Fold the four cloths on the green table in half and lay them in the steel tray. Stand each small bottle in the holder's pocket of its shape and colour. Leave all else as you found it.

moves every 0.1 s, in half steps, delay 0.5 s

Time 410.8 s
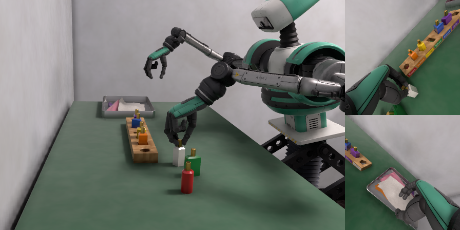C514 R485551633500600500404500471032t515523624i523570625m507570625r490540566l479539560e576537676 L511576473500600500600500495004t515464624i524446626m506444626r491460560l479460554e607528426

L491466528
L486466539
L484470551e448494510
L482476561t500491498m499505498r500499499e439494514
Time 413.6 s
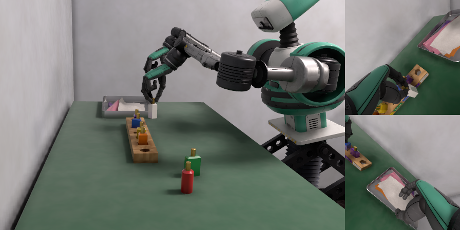C514 R485551633500600500404500471032t515523624i523570625m507570625r490540566l479539560e576537676 L487563554500600499600500494003t515464624i524447625m506444626r490457556l478458551e545525473

L464508505
L472512501
L484514497
L496514500
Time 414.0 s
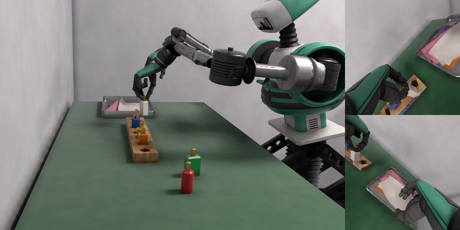C514 R485551633500600500404500471032t515523624i523570625m507570625r490540566l479539560e576537676 L476563565501600499600499494003t515464624i524447625m506444626r490457556l478458551e541524489

hold
hold
hold
L502502502500502500500
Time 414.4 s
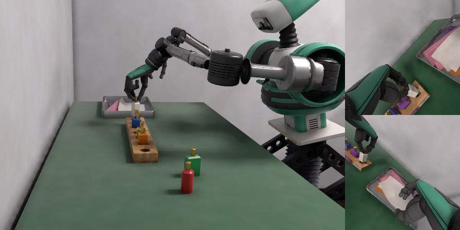C514 R485551633500600500404500471032t515523624i523570625m507570625r490540566l479539560e576537676 L470565565500600499600500495003t515464624i524447625m506444625r490457556l478458551e541525492

L504506504500504500500
hold
L502502500
L500504500
L500506500
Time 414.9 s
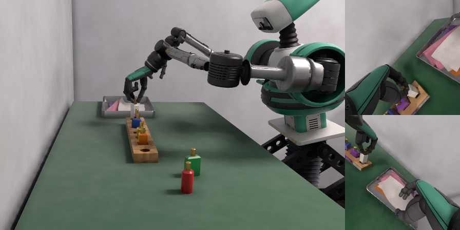C514 R485551633500600500404500471032t515523624i523570625m507570625r490540566l479539560e576537676 L470567565500600499600500494003t515464624i524447625m506444625r490457556l478458551e541526493

L500508500
L500510500
L500510500
L500508498
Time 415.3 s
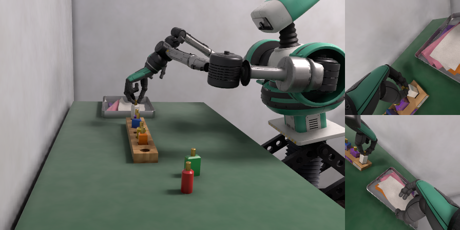C514 R485551633500600500404500471032t515523624i523570625m507570625r490540566l479539560e576537676 L470568566500600499600500493003t515464624i524447625m506444625r490457556l478458551e541527492

L502510498
L502510500
L500510500
L500508500
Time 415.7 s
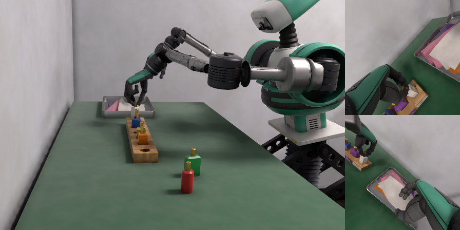C514 R485551633500600500404500471032t515523624i523570625m507570625r490540566l479539560e576537676 L470570566500600499600500493003t515464624i524447625m506444625r490457556l478458551e541528492

hold
L500500500
hold
hold
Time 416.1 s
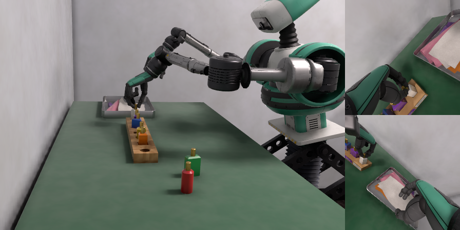C514 R485551633500600500404500471032t515523624i523570625m507570625r490540566l479539560e576537676 L470572566500600499600500493003t515464624i524447625m506444625r490457556l478458551e541529492

Lt500493498i499502499m500505498
Lt500498499i500501499m500502499
Lt500501500i500499500m500499500
Lt500501500i500499500m500499500
Lt500502500i500498500m500498500
Lt500502500i500498500m500498500
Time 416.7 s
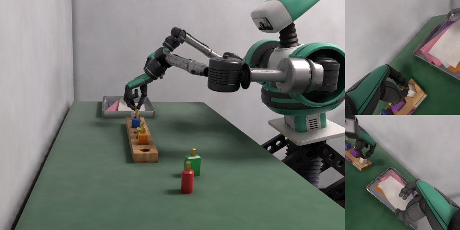C514 R485551633500600500404500471032t515523624i523570625m507570625r490540566l479539560e576537676 L470574566500600499600500493003t515464624i524447625m506444625r490457556l478458551e541529492

Lt500505500i500493500m500493500r500501501l500501501
Lt500510500i500487500m500489500r500502504l500501504
Lt500513500i500485500m500487499l500501503
Lt500509500r500503504l501502503
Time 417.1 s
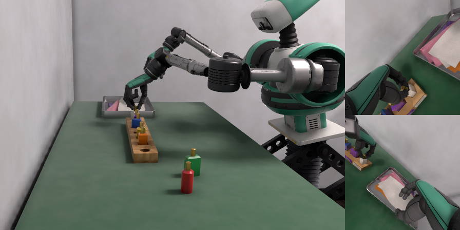C514 R485551633500600500404500471032t515523624i523570625m507570625r490540566l479539560e576537676 L470574566500600499600500493007t515465624i524445625m506443626r490457556l478458551e541529492

Lt500504500m500495500r500502504l501502503
Ll501501503
Lr500500502
Lr500500502l500500502
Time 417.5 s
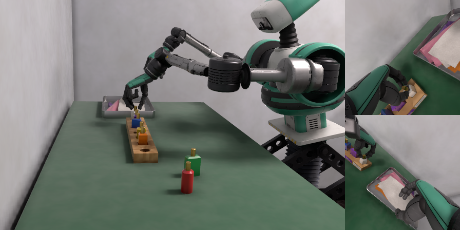C514 R485551633500600500404500471032t515523624i523570625m507570625r490540566l479539560e576537676 L470574566500600499600500493019t515471624i524438625m506436626r490458558l478459553e541529492

hold
Lr500499501l500500502
Lr500499501
hold
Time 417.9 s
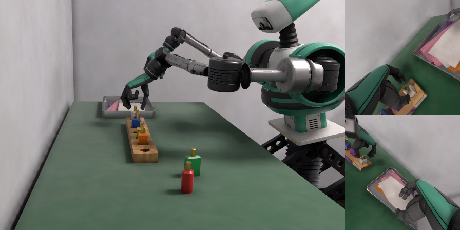C514 R485551633500600500404500471032t515523624i523570625m507570625r490540566l479539560e576537676 L470574566500600499600500493037t515479624i524428625m506427625r490461563l479461557e541529492

hold
L502492500
L502484500
L502474496e500482498
L504468492
L507464484
L511464474
L518468461
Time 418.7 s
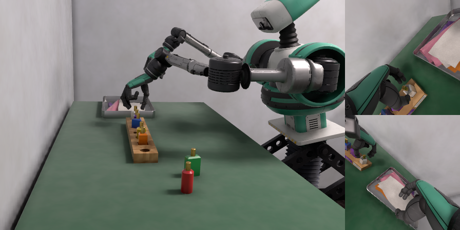C514 R485551633500600500404500471032t515523624i523570625m507570625r490540566l479539560e576537676 L470573566500600499600500493037t515479624i524428625m506427625r490460566l478461560e541529492

L524476449500498500500
L528484441500496500500
L529492437500494500500e519494437
L529496435498494500500
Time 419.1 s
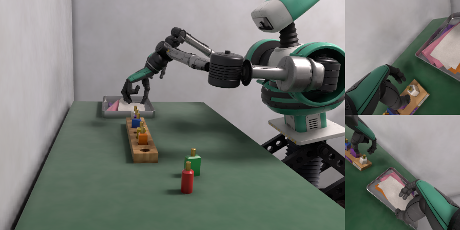C514 R485551633500600500404500471032t515523624i523570625m507570625r490540566l479539560e576537676 L471567564500600499600500493037t515479624i524428625m506427625r490460566l478461560e541526490

L531498435498494498500
L531500435500494498500
L531502433500494498500
L531500433500494498500
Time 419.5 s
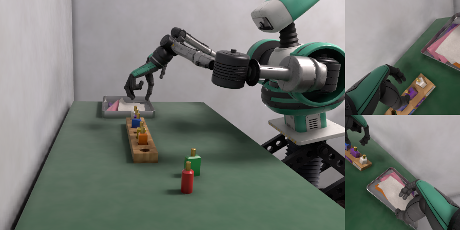C514 R485551633500600500404500471032t515523624i523570625m507570625r490540566l479539560e576537676 L475562554499600499600501494037t515479624i524428625m506427625r490460566l478461560e543525479

L531500435500494500500e536498443
L531500435500494500500e538496447
L531500433500494498500e542500448
L531500433500492498500
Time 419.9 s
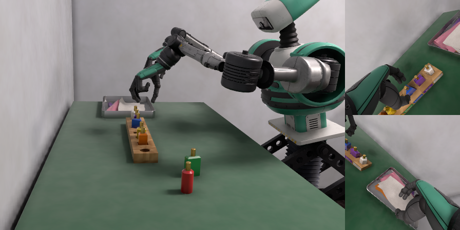C514 R485551633500600500404500471032t515523624i523570625m507570625r490540566l479539560e576537676 L482561540499600499600501499037t515479624i524428625m506427625r490460566l478461560e548525466

L531502433500492498500
L531502435500494500500
L529500435500494500500
L531498433500494498500
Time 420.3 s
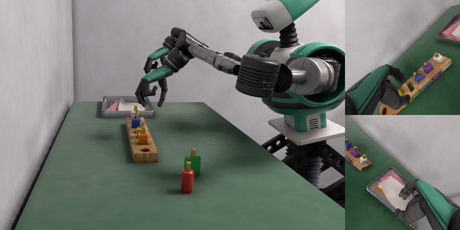C514 R485551633500600500404500471032t515523624i523570625m507570625r490540566l479539560e576537676 L489562526499600499600501503037t515479624i524428625m506427625r490460566l478461560e556525453

L531500433500494498500
L531500433498494500500
L531500435498494500500
L531500435500494498500e563494471
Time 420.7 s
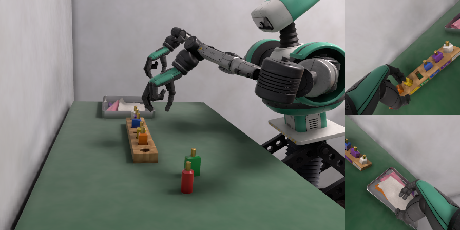C514 R485551633500600500404500471032t515523624i523570625m507570625r490540566l479539560e576537676 L495562512499600499600501509037t515479624i524428625m506427625r490460566l478461560e567526443

L531500433500492498500
L531498433500492500500
L531500433500494500500
L531500433500494500500
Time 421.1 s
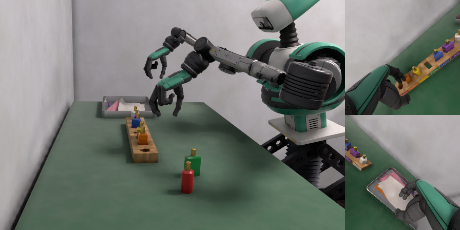C514 R485551633500600500404500471032t515523624i523570625m507570625r490540566l479539560e576537676 L502562497500600499599501513037t515479624i524428625m506427625r490460566l478461560e579527434

L531502433500494500500
L529502435500494498500
L528502439500494498500
L524506449500494500500
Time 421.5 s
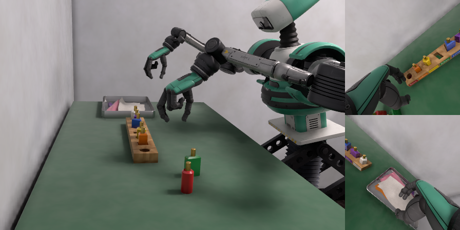C514 R485551633500600500404500471032t515523624i523570625m507570625r490540566l479539560e576537676 L508562483500600499598500518037t515479624i524428625m506427625r490460566l478461560e593526428

L522514457
L515520467
L511522476
L507520484
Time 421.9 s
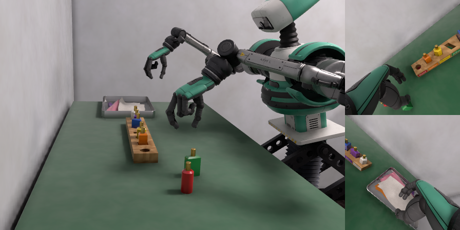C514 R485551633500600500404500471032t515523624i523570625m507570625r490540566l479539560e576537676 L515562469500600500597500523037t515479624i524428625m506427625r490460566l478461560e608526426

L504514490
L502508496
hold
hold
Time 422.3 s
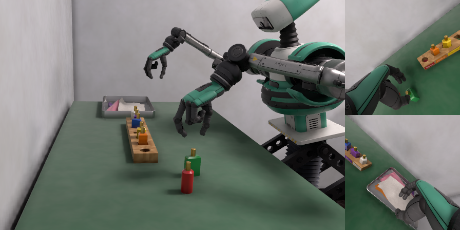C514 R485551633500600500404500471032t515523624i523570625m507570625r490540566l479539560e576537676 L519565459500600500597500525037t515479624i524428625m506427625r490460566l478461560e618526426

hold
L500504500t500495500i500505500m500505500
L500508500
L500514500t500495500m500505500
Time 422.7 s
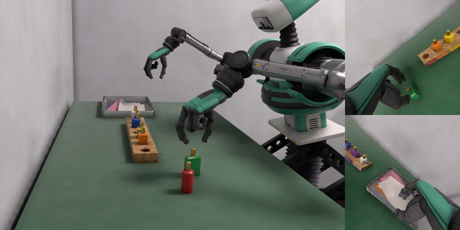C514 R485551633500600500404500471032t515523624i523570625m507570625r490540566l479539560e576537676 L520568457500600500597500525037t515479624i524428625m506427625r490460566l478461560e621526426

L500518498t500496499i499501500m500502499
L498522498t500492498i499503499m500504498r500500498l501499498
L498522498t500499500i500501500m500501500r499500500l501500500
L500516500t500497500i500502500m500502500r500500499l500500499
L500510500t501494499i500503500m500503500r500500497l500500497
